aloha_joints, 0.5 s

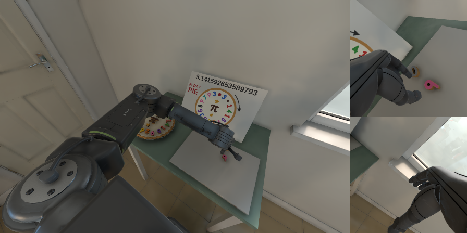R joints 140 67 -126 109 87 -66 41, 522 -319 328, 0 0 -100, 100 0 0, 81, tips 13 -10 103, 18 89 104, 3 90 105, -11 90 102, -24 88 86. L joints 83 29 -105 108 40 -65 82, 512 26 69, -1 0 -100, -97 23 1, 17, tips 13 -18 105, 13 -60 106, 5 -36 62, -8 -33 55, -18 -33 51. Torso joints 713. Base. Camera 122 45 588, 59 41 -69, 57 -82 0
[1.444, 0.503, -1.830, 1.883, 0.699, -1.130, 1.426, 0.22, 0.013, -0.018, 0.105, 0.013, -0.060, 0.106, 0.005, -0.036, 0.062, -0.008, -0.033, 0.055, -0.018, -0.033, 0.051, 2.447, 1.166, -2.202, 1.905, 1.516, -1.147, 0.722, 1.00, 0.013, -0.010, 0.103, 0.018, 0.089, 0.104, 0.003, 0.090, 0.105, -0.011, 0.090, 0.102, -0.024, 0.088, 0.086, 0.713, 0.000, 0.000, 0.000]

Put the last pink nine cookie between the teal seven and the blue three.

[1.385, 0.435, -1.834, 1.825, 0.637, -1.159, 1.502, 0.22, 0.013, -0.018, 0.105, 0.013, -0.060, 0.106, 0.005, -0.037, 0.062, -0.008, -0.033, 0.055, -0.017, -0.033, 0.050, 2.447, 1.167, -2.202, 1.905, 1.516, -1.146, 0.722, 1.00, 0.013, -0.010, 0.103, 0.018, 0.089, 0.104, 0.003, 0.090, 0.105, -0.011, 0.090, 0.102, -0.024, 0.088, 0.086, 0.714, 0.000, 0.000, 0.000]
